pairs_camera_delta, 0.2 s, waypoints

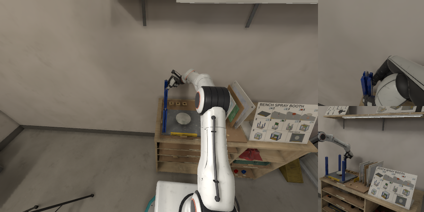R 65 -161 1030, -57 55 61, 10 -69 71, 7, tips 21 45 176, 22 83 178, 9 64 90, -14 60 80, -31 59 73. Base. Camera 821, 0 -72 -70

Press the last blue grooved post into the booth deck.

position x=+27 y=-11 z=-28 grip=-7 thumb thumb_x=+4 thumb_y=+36 thumb_z=-14 index index_x=+6 index_y=-34 index_z=-16 middle middle_x=+0 middle_y=+0 middle_z=+0 ring ring_x=+0 ring_y=+2 ring_z=-1 little little_x=+1 little_y=+0 little_z=+0
